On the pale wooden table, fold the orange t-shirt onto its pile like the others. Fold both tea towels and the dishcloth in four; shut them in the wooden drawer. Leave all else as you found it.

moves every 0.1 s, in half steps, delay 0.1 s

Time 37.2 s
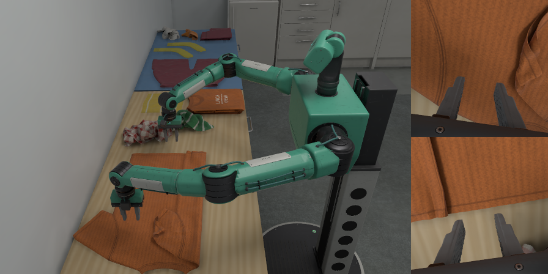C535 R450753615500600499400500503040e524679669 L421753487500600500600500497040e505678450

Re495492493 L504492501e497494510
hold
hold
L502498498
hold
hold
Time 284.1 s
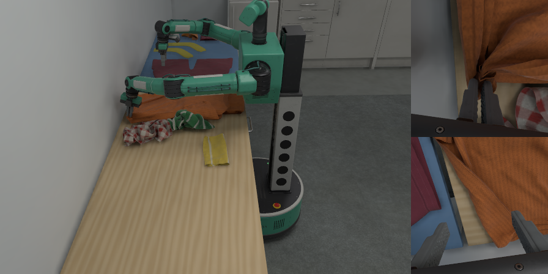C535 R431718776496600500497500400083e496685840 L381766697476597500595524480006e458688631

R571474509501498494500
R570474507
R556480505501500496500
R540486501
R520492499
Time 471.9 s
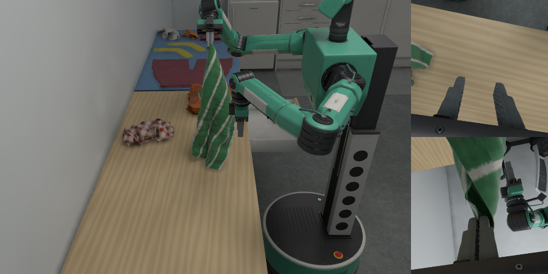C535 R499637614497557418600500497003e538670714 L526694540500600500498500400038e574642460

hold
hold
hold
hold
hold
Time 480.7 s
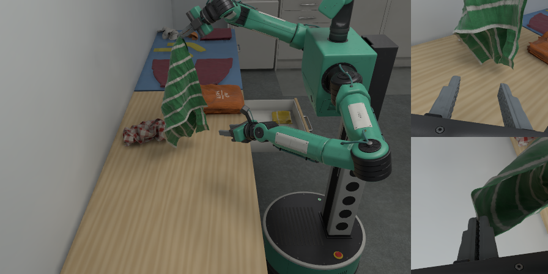C535 R468621608421558518553581473003e533620684 L513697551436538567573501568050e609656447

hold
hold
hold
hold
L503498504
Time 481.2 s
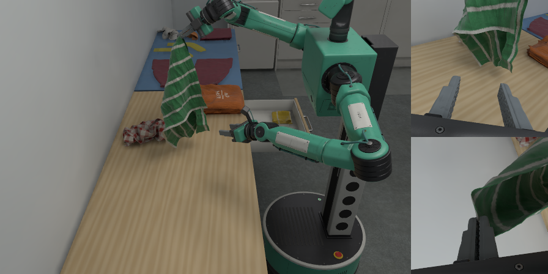C535 R468621608420558519552581473003e533620683 L513697551436537567572500569050e609656447

L503498506
hold
hold
hold
hold
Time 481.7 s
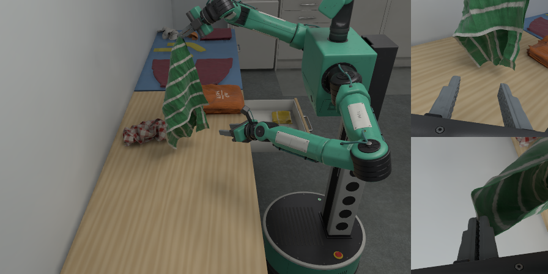C535 R468621608420558519552581473003e533620683 L513697551436537567572500569050e609656447

hold
hold
hold
hold
hold
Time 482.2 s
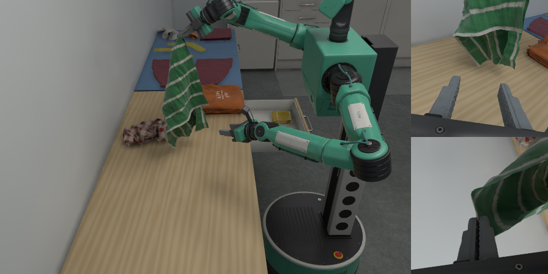C535 R468621608420558519552581473003e533620683 L513697551436537567572500569050e609656447

hold
hold
hold
hold
hold
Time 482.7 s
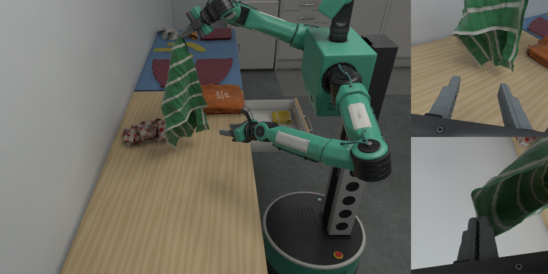C535 R468621608420558519552581473003e533620683 L513697551436537567572500569050e609656447

hold
L497496506505500505500
L497494510509500509500
L499494510509500509500
L499494510507500507500
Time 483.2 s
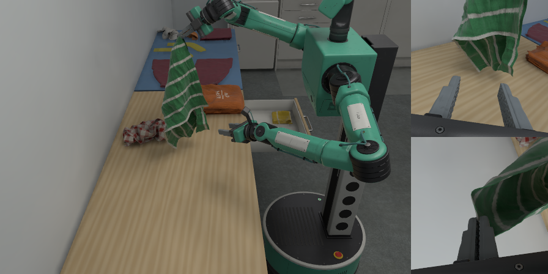C535 R468621608420558519552581473003e533620683 L512697552435532569572500569050e609657447

L499496508505500507500
L501496508505502507500
L501496510505502505500
L499496510505502505500
L499496506505500507500
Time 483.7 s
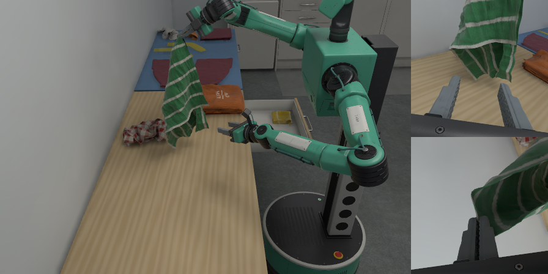C535 R468621608420558519552581473003e533620683 L511696554434525571573500568050e608661448

L499494506507498509500
L497492508511498511500
L495492507515500512500
L495492509516500514500
L494490511518500516500
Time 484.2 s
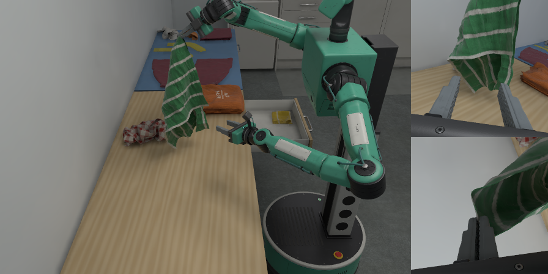C535 R468621608420558519552581473003e533620683 L509694555432512573573500568050e611675449

L492490513518500518500
L494490511516500516500
L497492508511498511500
hold
L503498504502500502500
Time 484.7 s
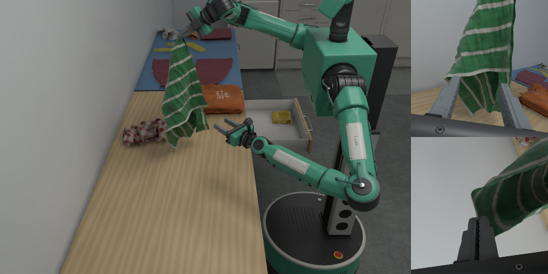C535 R468621608420558519552581473003e533620683 L507693558431494572573500569050e615695456

hold
hold
hold
hold
hold
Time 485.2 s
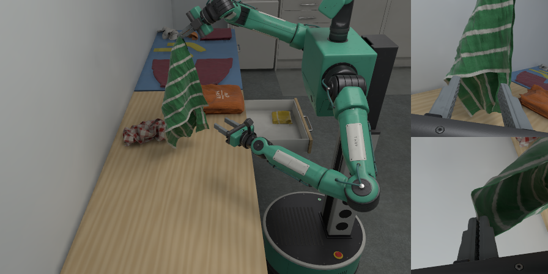C535 R468621608420558519552581473003e533620683 L508693558431493572573500569050e615697457

L500498518500498498500
L498500534498496498503
L495502552498494498500e473562539
L492504561498490498500e474588559
L493506570496490498500e476602578
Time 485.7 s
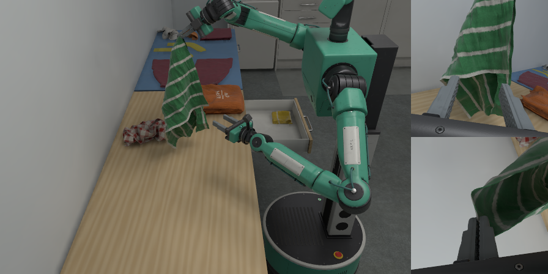C535 R468621608420558519552581473003e533620683 L506693566429495570570500571053e612704461

L493504570496490498504e478606594
L493506568499492496500e482608609
L492506565499492496500e488602622
L493506568496490498500e492596636
L494504566496490498500e498582641
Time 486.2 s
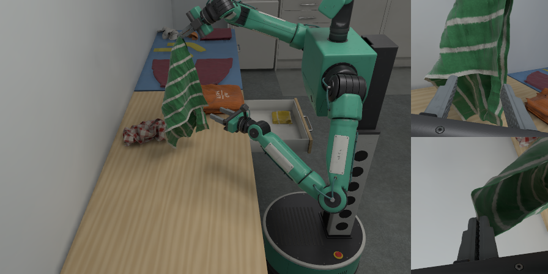C535 R468621608420558519552581473003e533620683 L504695584423498564564499577057e608732487

L495504554498492498500e502560621
L497502538500496498503e505538589
L500502518
L501500504500498500500
L502498500
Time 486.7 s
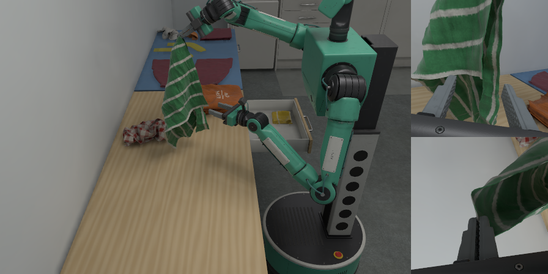C535 R468621609420558519552581473003e533620683 L502696594420500560560499580060e609746514

hold
hold
hold
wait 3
L493498507e490502513
L484500516500500500497e482506530
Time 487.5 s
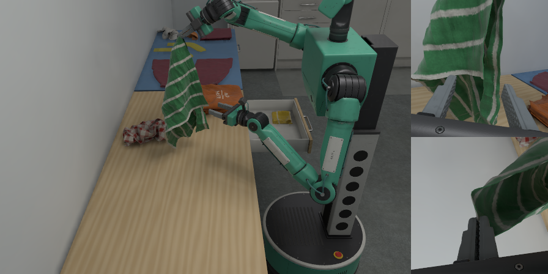C535 R468621608420558519552581473003e533620683 L502696594420500560560499580060e609747515

L472500527e476510547
L466498532e472510561
L463496534e467504554
L466498532498500500500e465500540
L475498525e468498526
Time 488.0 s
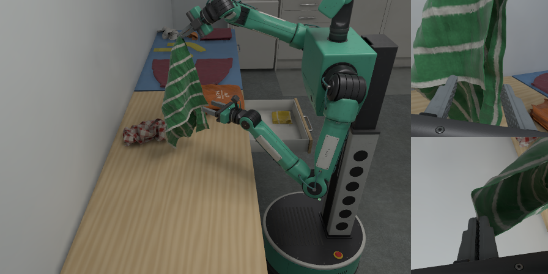C535 R468621609420558519552581473003e533620683 L494696601420500560560499580057e603749527

L484500518e478498515
L493498509e487498508
Le494498503
L502498500
hold
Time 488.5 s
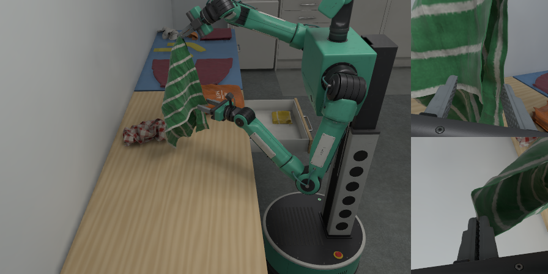C535 R468621608420558519552581473003e533620683 L490696605420501560560500580057e599748531

hold
hold
L502498498
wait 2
L502498500
hold
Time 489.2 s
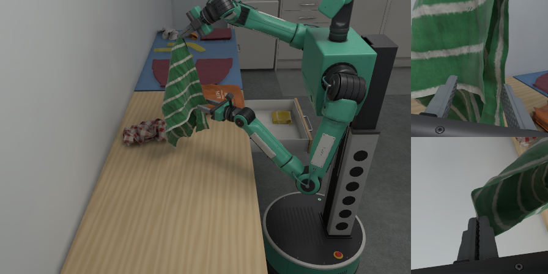C535 R468621608420558519552581473003e533620683 L490697604420501560560500580057e599748531

hold
L502498500500500500488
hold
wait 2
L502498502500500502482
hold
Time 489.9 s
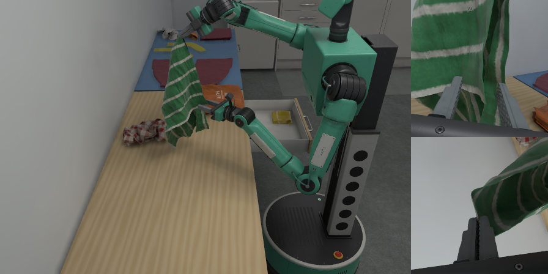C535 R468621608420558519552581473003e533620683 L489697604420501560560500580045e599748531

L502498500500500500482e499500504
L502498500e502502512
L502498502502500500491e502502512
Le499502506
hold
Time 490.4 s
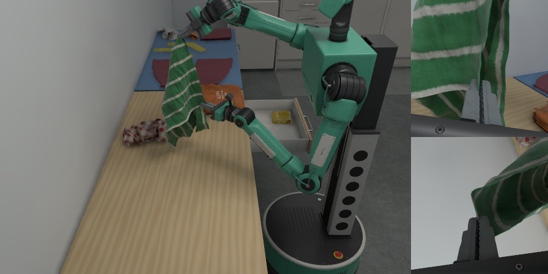C535 R468621608420558519552581473003e533620683 L489696604420500560560500580002e600749533

hold
hold
hold
hold
hold
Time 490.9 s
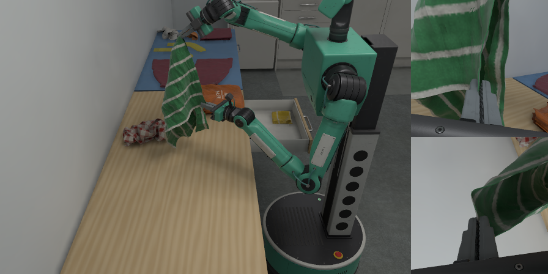C535 R468621608420558519552581473003e533620683 L489696604420500560560500580002e600749533

hold
hold
R507498505500498502500 L504494484494500501500
R513498508500496502500 L504490468488500500500
R519500510500492500500 L504482452484500500500
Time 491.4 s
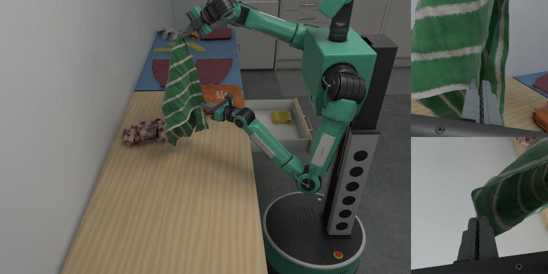C535 R468621609420557518552581473003e533620684 L489696603420500560560501580002e599749532

R525502513500490500500 L505474442480498501500
R528504516498490502500 L508470439478498501500
R530506516498490502500 L509468443478498501500
R532508516498490500500 L511464443478498501500
R532508516498490500500 L513464445478498501500
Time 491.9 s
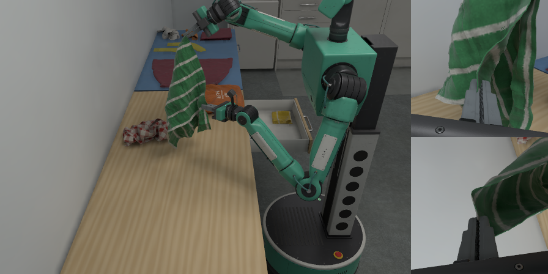C535 R474623612419557511554581477003e534623692 L490690588419511558559516579002e594743516

R530508516500490500500 L512464451476498501500
R528506514500490500500 L513468459473500503500
R527506512500490498500 L513468465469504504500
R525508511502490498500 L514468468469506504500
R527510512502490498500 L514466468469504504500
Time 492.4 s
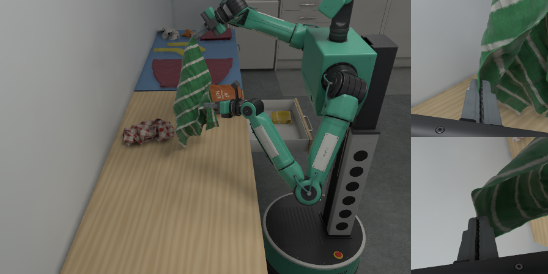C535 R482625615418558502557580481003e535626700 L493682576419522554558536573002e586733499

R529510512501490496500e507508527 L516464470467504506500
R531510512501490496500 L516462470467506506500
R531512512502488498500 L516462470467506506500
R531514512502488498500 L518460470467504506500
R531512512500490498500 L518460472469504504500
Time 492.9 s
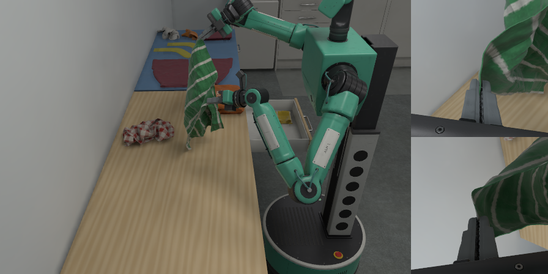C535 R489629618420560495560579488003e537629707 L497673567420534549559558556002e579717484

R531512512501490496500 L518460472469506504500
R531514512502490496500 L519462474467506506500
R531514512502490498500 L519464476467504506500
R531512510500490498500 L519466478469504504500
R535514511498490498500 L523464479472506500500
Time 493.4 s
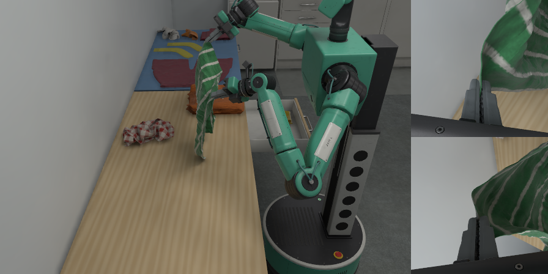C535 R496633621422562488563578495003e539632713 L501663559420543541558575534002e574701474

R539518511496488498500 L527460477474508499500
R545522512494488497500 L532454474478510495500
R553526513492488497500 L536450472481510491500
R557530511490488497500 L540450475479510489500
R555530511490490497500 L539454477479510489500
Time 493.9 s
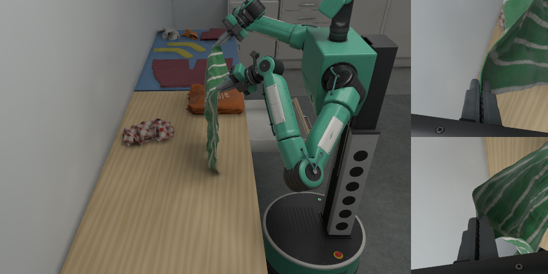C535 R507638623426563478565576498003e542638721 L508652551424554536561578512002e571685468

R545524510492490497500e516524530 L534464484483508492500
R531516506494492497500e514514520 L525478491489506494500
R518508502 L515488496494504497500
hold
hold
